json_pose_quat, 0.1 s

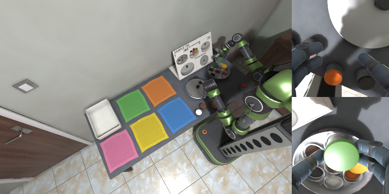R 591 -199 878, 0 -1 -100, -30 -95 1, 43, tips 0 -30 145, 12 29 146, -12 30 146. L 369 157 893, 0 0 -100, 44 -90 0, 53, tips 0 36 145, 12 -34 147, -12 -34 147. Base. Camera 56 771 1980, 44 -14 -89, -48 -87 -10
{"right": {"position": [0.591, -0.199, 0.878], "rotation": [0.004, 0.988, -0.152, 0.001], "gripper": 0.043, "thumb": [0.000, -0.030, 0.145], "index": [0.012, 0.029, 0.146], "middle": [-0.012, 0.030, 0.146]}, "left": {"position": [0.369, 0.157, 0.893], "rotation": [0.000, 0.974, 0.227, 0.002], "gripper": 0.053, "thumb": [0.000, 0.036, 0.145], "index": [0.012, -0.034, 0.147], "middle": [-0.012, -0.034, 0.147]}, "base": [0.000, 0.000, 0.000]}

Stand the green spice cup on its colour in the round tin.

{"right": {"position": [0.582, -0.184, 0.872], "rotation": [0.004, 0.995, -0.096, 0.001], "gripper": 0.028, "thumb": [0.000, -0.019, 0.143], "index": [0.012, 0.021, 0.145], "middle": [-0.012, 0.021, 0.145]}}
